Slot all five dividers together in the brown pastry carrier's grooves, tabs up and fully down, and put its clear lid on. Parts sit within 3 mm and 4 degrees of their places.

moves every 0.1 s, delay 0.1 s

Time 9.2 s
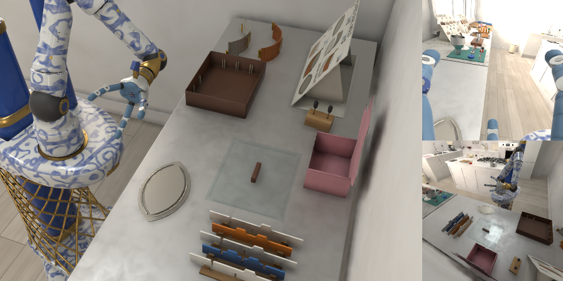C545 R438698470468507405412535532142t500418647i571541647m429541647e400637534

hold
R500497500
R500490500e500491499
R500482500e500482500
R500476500e499477499
R500475500e498477497
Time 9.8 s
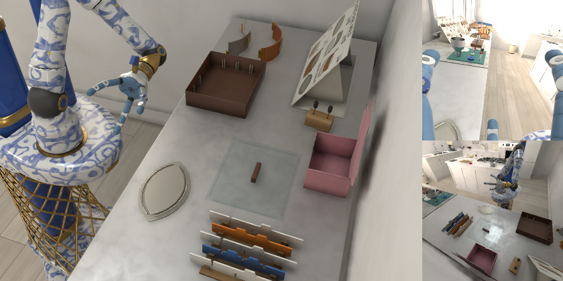C545 R438693470468507405412535532142t500418647i571541647m429541647e399633533

R500478499e499479499
R500481499e501480501
R500485500e503483505
Re503490506
hold
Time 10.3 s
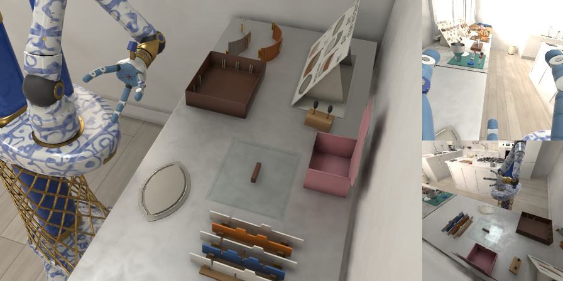C545 R438682470468507405412535532142t500418647i571541647m429541647e399621533

hold
R500499500
hold
hold
B506501505
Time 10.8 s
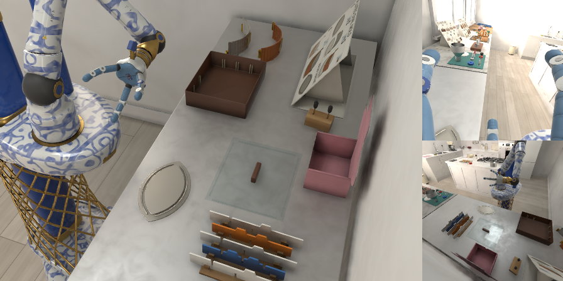C545 R438682470468507405412535532142t500418647i571541647m429541647e400621534

B515502515
B525503524
B533504532
B538505537
B540506539
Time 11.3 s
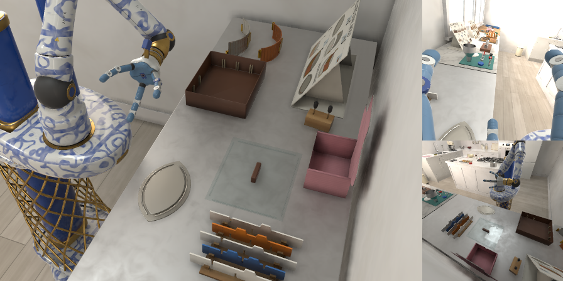C545 R451682471476507403410535525142t500418647i571541647m429541647e407621532

B540506539
B536505535
B529503529
B520502520
B511501510
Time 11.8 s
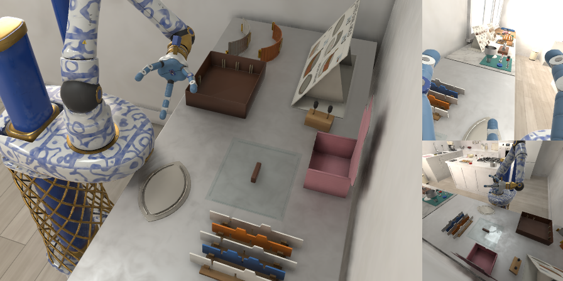C545 R473683475488507401407535513142t500418647i571541647m429541647e421621529

hold
hold
hold
hold
R504504492503500495500t500502500i499499500m501499500
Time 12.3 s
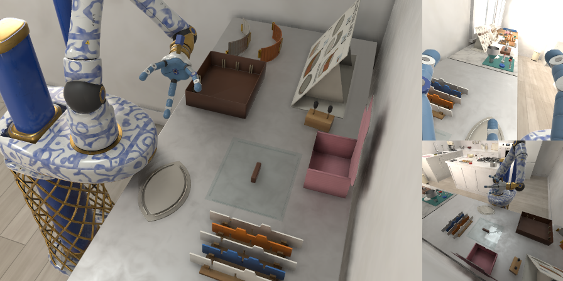C545 R474682475489507401407535512142t500418647i571541647m429541647e423621529

R508508484507500489500t500507500i494497500m506497500
R512511475510501484500t500512500i490494500m510494500
R514515469512501480500t500511500i490495500m510495500
R517518465515502477500t500509500i491495500m509495500
R518519463517503476500t500506500i491495500m509495500
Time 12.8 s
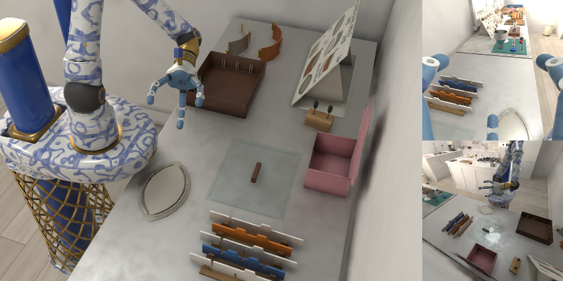C545 R480689463492526404419555521122t500431647i560535647m440535647e425618523

R519521461517504475500t500504500i491494500m509494500e502491472
R520522460517505474500t500505500i491495500m509494500e503493476
R520522461518507475500t500506500i491495500m509495500e506495477
R520523461519508476500t500508500i491495500m510495500e509497480
R519525461519509477500t500508500i491494500m510495500e514500484
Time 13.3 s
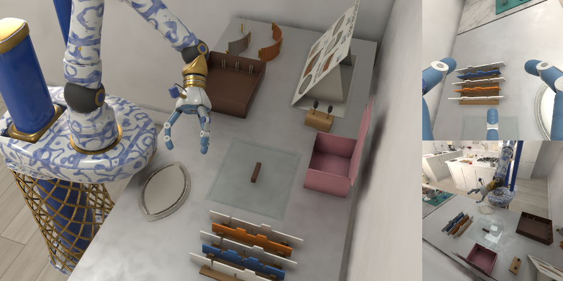C545 R491701443500557418453573550096t500440647i547527647m453527647e429614510

R519525462519510478500t500508500i490494500m510494500e520502485
R519526462519510479500t500508500i490494500m510494500e525503481
R519526462519511480500t500508500i489494500m511494500e527504473
R519527462520512481500t500510500i489494500m511493500e526506463
R519527462520513482500t500512499i489494499m511493499e522507453
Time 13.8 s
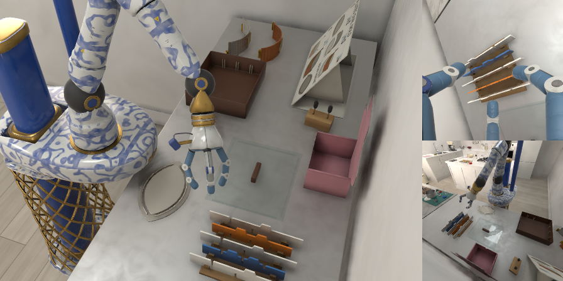C545 R502716423511580441493560580064t500453647i532518647m469518647e442616501

R518527463520513483500t500512499i488493499m511493499e517508445
R517526464520513484500t500512500i489493500m511494500
R516525467519512486500t500512500i490494500m509495500
R515523470517511488500t500511500i496498500m505498500
R513519476514509490500t500512500i497498500m503498500
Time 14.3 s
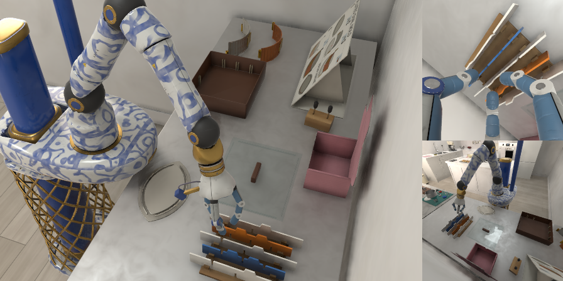C545 R511731404522592467526527593028t500472647i516509647m484509647e453622474

R509514482511506493500t500503499i496498498m504498498
R505508491507503496500t500510495i483490491m517490491
Rt500504500i499500500m501500500
Rt500501501m496502502
Rt500499503
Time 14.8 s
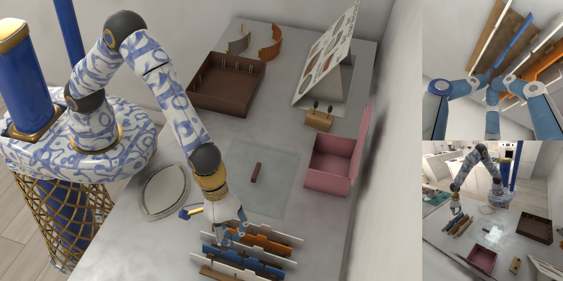C545 R515737398527594478536512593008t500484645i509505644m492505644e454628460

R500500500t500504498i495497497m505497497
Rt500513494i483490490m517490490
R500505500t500500501i503501501m497501501
R501514500i508505504m492505504
R502522499499500500500
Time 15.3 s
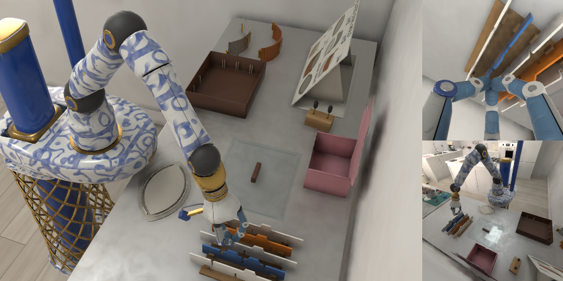C545 R515738398527594478536511593005t500487645i508504644m491504644e454628459

R502526499499499500500
R501525500
R501522500
R500515500
R500506500
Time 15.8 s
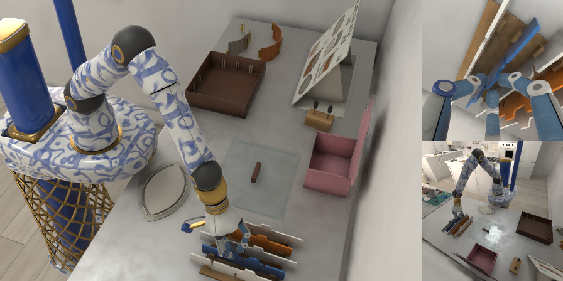C545 R516751398527594478535512593017t500483647i514508647m486508647e459634454

hold
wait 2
Rt500504500i498498500m502499500
Rt500506500i496497500m504498500
Rt500506500i495497500
Rt500506500i495498500m504497500
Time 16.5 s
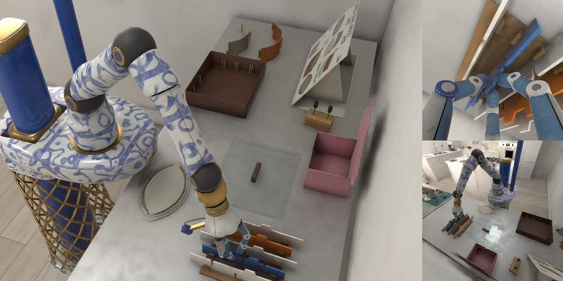C545 R516752398527594477535512593013t500487647i513507647m487508647e459635454

Rt500501499i495497499m504497500
Ri494496499m501500500
hold
Rt500502499i498498499m502499499
Rt500514493i486491489m516490490
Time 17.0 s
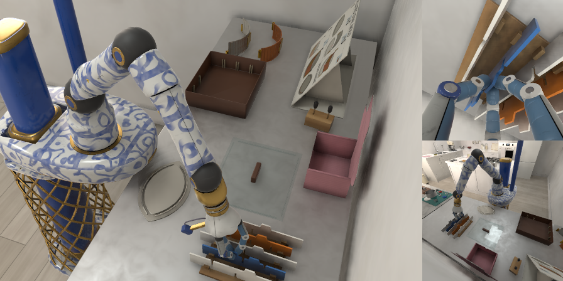C545 R516752398527594478535512593006t500487647i507505647m490506647e459635454

Rt500525485i474483476m528483477
R500498500t500531478i467479466m534480467
R500489501
R501478503t500529479
R502468505i469480468
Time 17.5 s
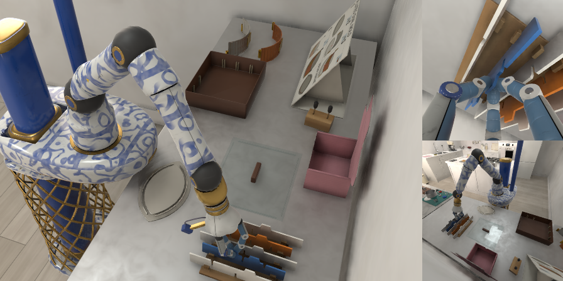C545 R516750398527594478535512593000t500491646i504505645m494505645e459634454

R502462508
R501463517501500500500
R500469528502500500500
R500477539502500500500e488483528
R499485548503500500500e487484529
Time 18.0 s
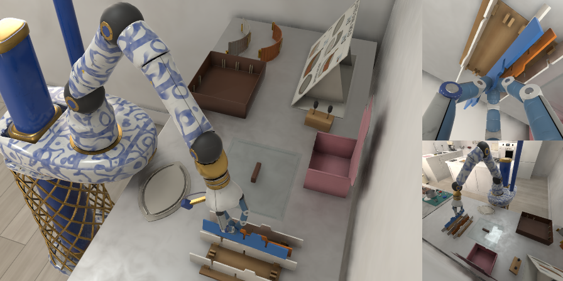C545 R516732406528594478535511593000t500491646i504505645m495505645e452624465

R498490553504500500500e485486526
R498493554504500500500e484488524
R498494555505500500500e484489523
R498495557505499500500
R498495557505499500500
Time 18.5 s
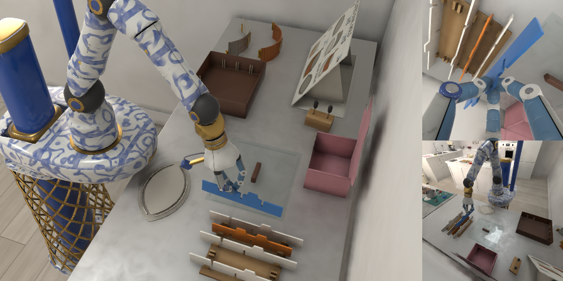C545 R515726434529594484535505593000t500491646i504505645m495505645e443617479

R498496556505500500500
R498496556504500500500
R498497556504499500500
R498497556505499500500
R498498556505500500500
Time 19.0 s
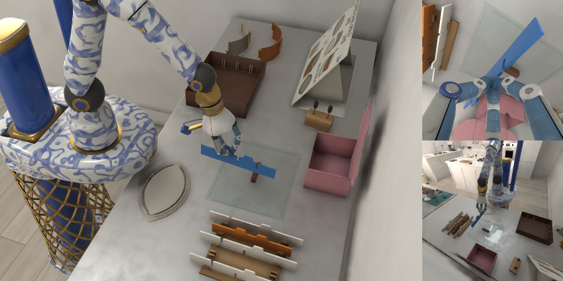C545 R514724465530595491534498594000t500491646i504505645m495505645e434613488

R498498557505500500500
R498499556505500501500
R499500556505499500500
R499501556504499500500
R498501557503500500500
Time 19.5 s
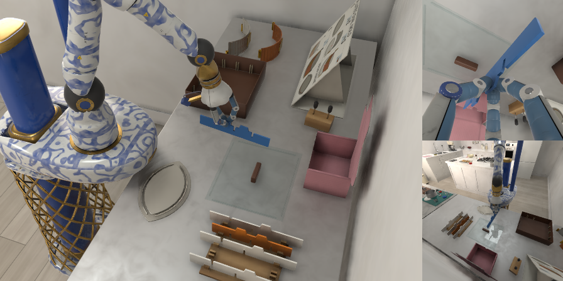C545 R513723496530596499534490593000t500491646i504505645m495505645e431612493

R498502557
R498503558501499499500
R498503559499499498500
R497504560498500498500e508507528
R497505560497500498500e508509533
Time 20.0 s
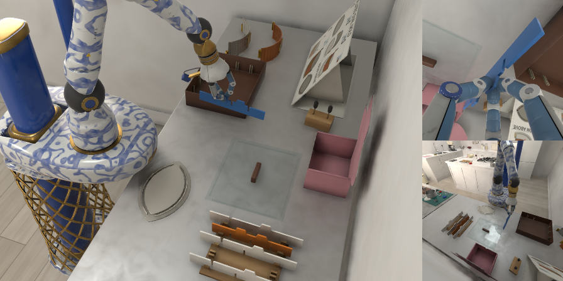C545 R511725527531595501534488593000t500491646i504505645m495505645e434614501

R498505560496500498500
R498506560495500498500
R498507560494499498500
R497507559494499497500
R497508556494500497500
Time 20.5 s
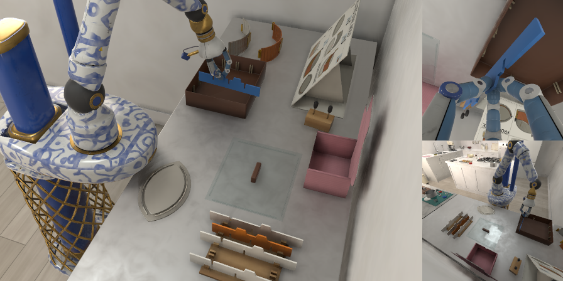C545 R510728560533594492533496594000t500491646i504505645m495505645e439621521

R497509550495500497500t500528480
R499511539497499498500
R499511526498499499500
R499507513
R500502504500500499500
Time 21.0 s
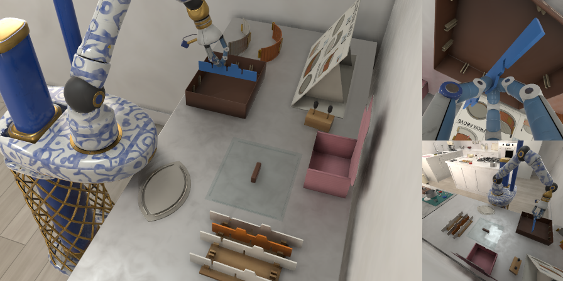C545 R508733583537592484533503594000t500491646i504505645m495505645e441633539

hold
hold
hold
R500501501501499499500
R501503502501497499500
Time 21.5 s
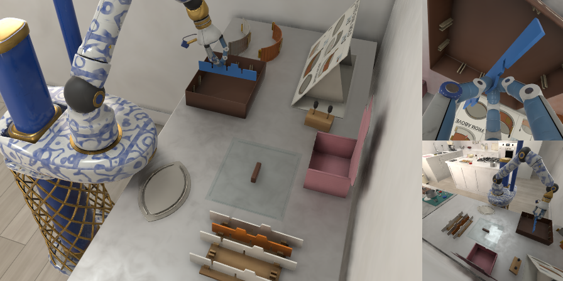C545 R508734584538591484533503594000t500491646i504505645m495505645e441634540

R501504503501497499500
R500505502
R500505501
R499505500
R498504500
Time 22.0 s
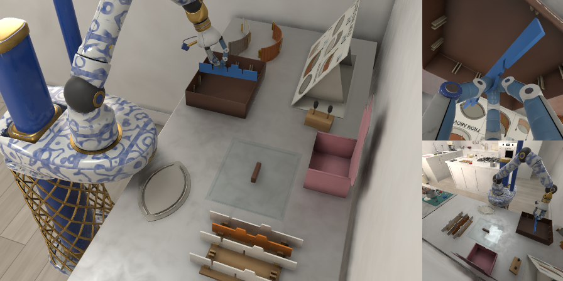C545 R509736586539591486530501595000t500491646i504505645m495505645e441634541

R497504501
R498504500
R499505500
R500505500
R501505500501500501500
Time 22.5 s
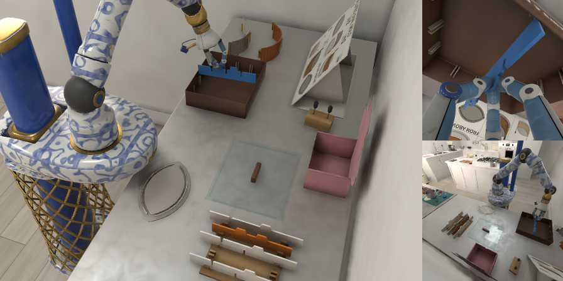C545 R508739586539591486530501595000t500491646i504505645m495505645e441635542

R502505499501500502500
R502505499501500503500
R502504499501500503500
R501504499501500502500
R500505499
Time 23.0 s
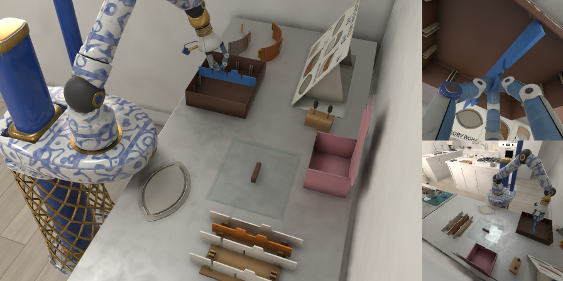C545 R508742586535593488530501595000t500491646i504505645m495505645e444636542

R500506499
R500506500
R500506500
R500505500
R500505499
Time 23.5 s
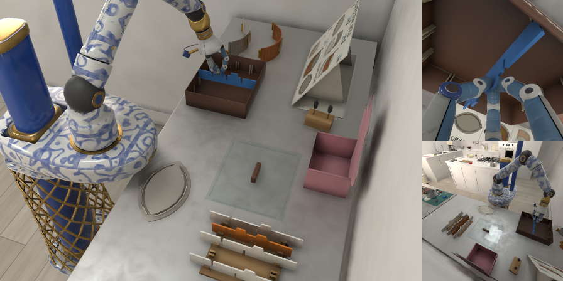C545 R508745586535593488530501595000t500491646i504505645m495505645e445638542

R500505499
R500506500
R500506500e498504505
R500505500
R500505499
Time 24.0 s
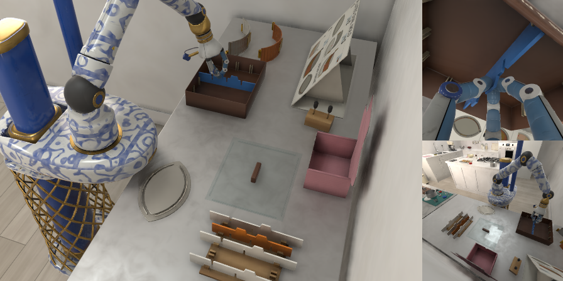C545 R508748586535593488530501595000t500491646i504505645m495505645e445639544

R500505499
R500505500
R500505500
R500506500
R500506500
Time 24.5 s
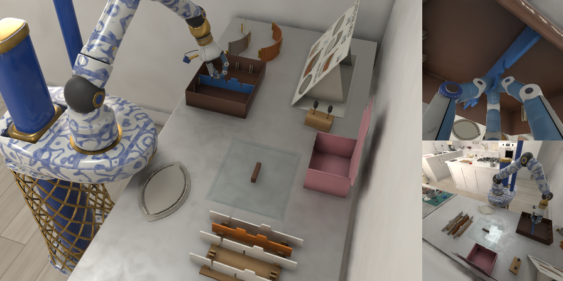C545 R508751586535593488530501595000t500491646i504505645m495505645e445641545

R500505500
R500505499
R500504499
R500499500
hold
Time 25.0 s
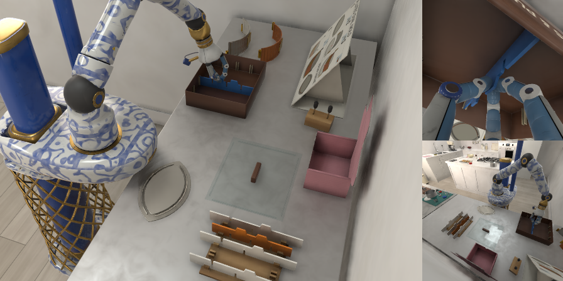C545 R508753586535593488530501595000t500491645i504505645m494505645e446642546

hold
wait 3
Rt500522486i475484478m526484478
R500499500t500508496i490494494m510494494
R500498500t500499500i501500500m499500500
R500496500t500499500i501500500m499501500
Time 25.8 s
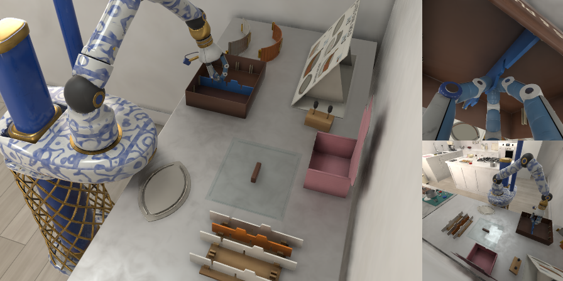C545 R508753586535593488530501595000t500491646i504505645m494505645e446642546

R500488499t500499499i501501499m499501499
R500479498t500499499i501501499m499501499
R500471490t500497499i503501499m498501499
R502467479501500501500i502501500m498501500
R503473463503499502500t500499500
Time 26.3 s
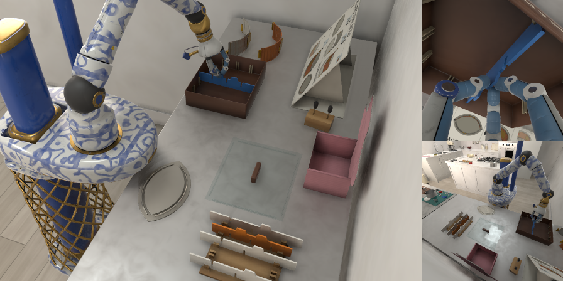C545 R509745584535593488530501595008t500487646i508508646m492507645e444637542

R504482451504499502500t500500501i503500501m497501501
R505489443505500502500t500499501i504500501m497501501
R505493441505500502500i504500501m497501501
R505495440505500502500i503500501
R505496439504500502500m498500501
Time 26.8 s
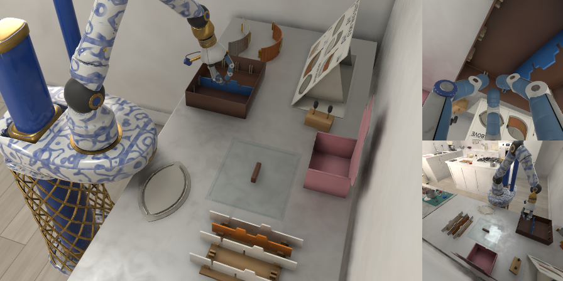C545 R511735558532595496529494596013t500485646i512508646m488508646e443623522

R505496438503500502500t500499500
R505496439503500502500
R505497439502501502500
R505497440
R505498440
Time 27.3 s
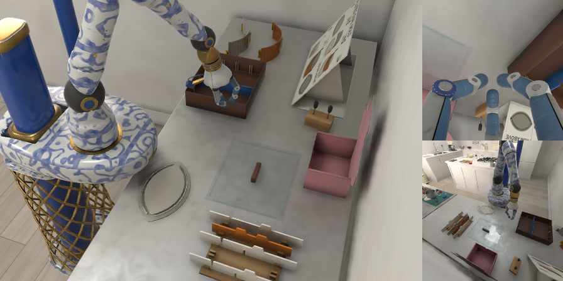C545 R514733525530595503529488595016t500484646i513508647m486508647e441616502

R505498439
R505498439498501501500
R505499440497501501500
R506500440496501500500
R506500440496501500500
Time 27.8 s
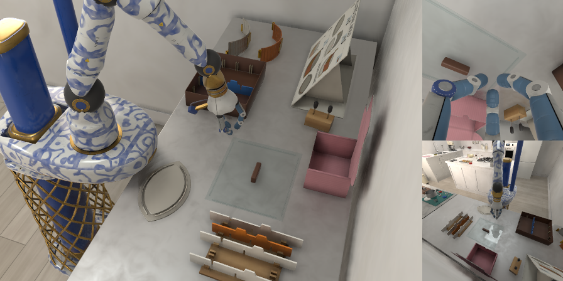C545 R517733492529596501531490595016t500484646i513508647m486508647e441615489

R505500440495501501500
R505500439495501502500
R506500440496502502500
R506501440497502503500
R506502439497501504500e517511481
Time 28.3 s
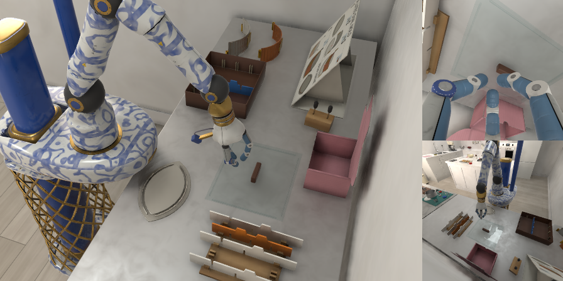C545 R521733459526596493533498595016t500484646i513508647m486508647e445618479

R506502439497501505500
R506502440497501506500
R506503440498501507500
R506503439498501507500
R506504439499501508500
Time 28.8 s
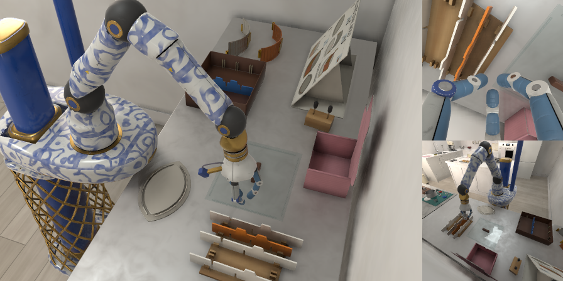C545 R524734426515598489534505594016t500484646i513508647m486508647e456626466

R506505441499501508500
R507506442498501508500
R506509447498501507500
R505514454499501506500
R504518468499501504500
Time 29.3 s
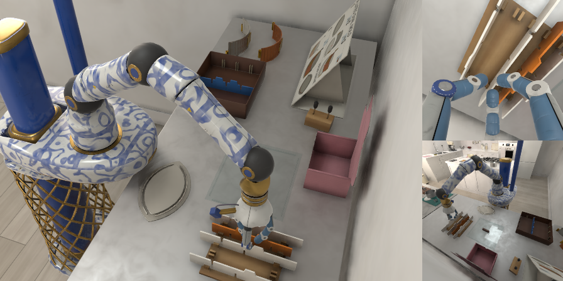C545 R527737394500599488534512593016t500484646i513508647m486508647e467645450

R502519481499501502500
R501512492
R500504498499500500500
hold
hold
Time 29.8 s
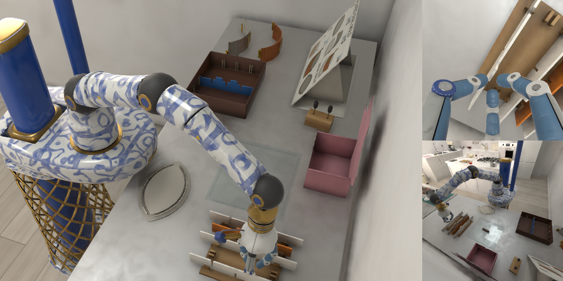C545 R527745384495599487535514593016t500484646i513508647m486508647e472657443

hold
hold
R501507499i501501500
R500514498
R500516498
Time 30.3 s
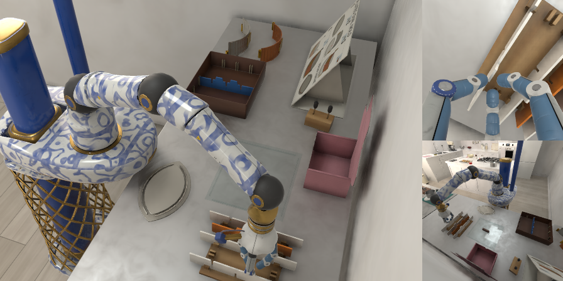C545 R528747384495599487535514593016t500484646i514508647m486508647e472658443

R500515499
R500509500499500499500
hold
hold
hold
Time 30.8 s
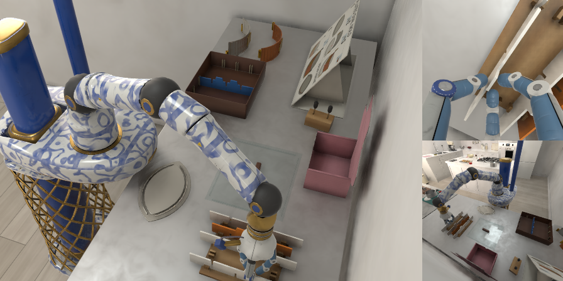C545 R527752384495599486535515593016t500484646i514508647m486508647e473660442

Rt500502500i498498500m503499500
Rt500504500i496497500m504497500
Rt500504500i496497500m505497500
Rt500504500i495497500m505497500
Rt500505500i495497500m505497500
Rt500499500i495497500m500500499
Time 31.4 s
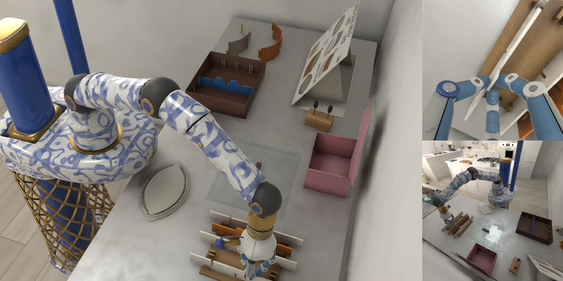C545 R528752384496599486535515593008t500487647i510506647m490506647e473660442

Ri494496499
Rt500513494i485491490m515490490
Rt500525485i474484476m528483478
Rt500532478i467480464m536480466
R500498500i467480465m534480467
